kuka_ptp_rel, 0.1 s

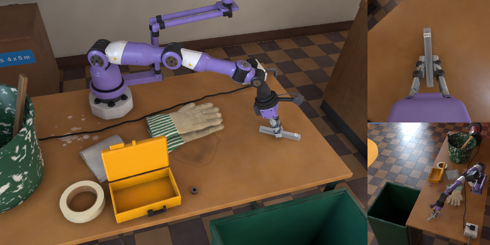R joints -62 77 27 3 48 3, 279 505 19, 25 40 -88, 83 -55 -1, 15. Camera 866 20 724, -69 20 -70, 26 96 1

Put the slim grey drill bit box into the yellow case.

PTP_REL {A1 0.09, A2 -1.37, A3 1.48, A4 -0.07, A5 -0.10, A6 -0.02}
GRIP(0.0)
